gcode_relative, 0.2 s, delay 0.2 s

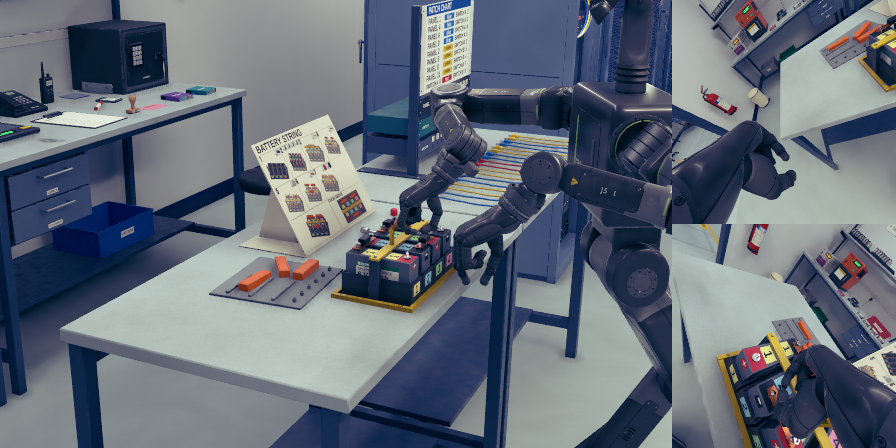R 407 -64 128, 0 0 -100, 99 12 0, 1, tips 17 34 106, 19 55 109, 6 45 64, -10 42 57, -22 41 52. L 366 372 201, 0 0 -100, -99 17 0, 6, tips 16 -32 124, 16 -62 126, 6 -43 74, -10 -40 66, -22 -39 59. Base. Camera 679 1857 792, -5 -95 -31, -100 5 0

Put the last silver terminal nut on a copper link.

T1 G91 G1 X-0.4 Y0.3 Z-0.1 A0.0 B0.0 C0.0 S0.3
T2 G91 G1 X-0.2 Y0.3 Z-0.1 A0.0 B0.0 C0.0 S6.2
